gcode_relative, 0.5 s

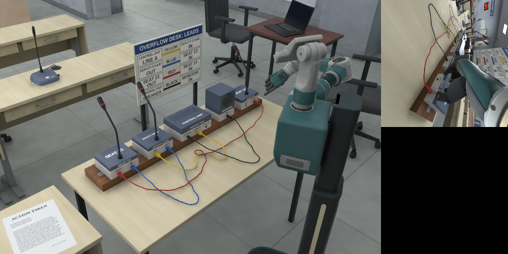R 280 -654 155, 52 -19 -83, 31 95 -1, 34, tips 15 13 124, 15 81 125, 6 44 74, -10 40 66, -22 39 60. Base. Camera -38 1214 1128, 32 -77 -55, -92 -39 0

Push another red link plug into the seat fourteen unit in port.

G91 G1 X-28.1 Y13.3 Z17.1 A-0.3 B-0.1 C-0.1 S33.5
